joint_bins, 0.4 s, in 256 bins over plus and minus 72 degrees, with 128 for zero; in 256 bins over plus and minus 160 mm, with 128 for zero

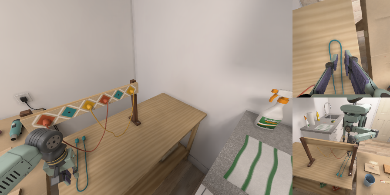R joints -88 94 86 125 84 91 141, 581 166 818, 0 0 -100, -3 100 0, 19. Torso joints 607. Base. Camera 238 -37 1360, 78 -35 -51, -41 -91 0

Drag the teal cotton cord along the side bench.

128 128 129 128 129 128 128 40 128 128 128 128
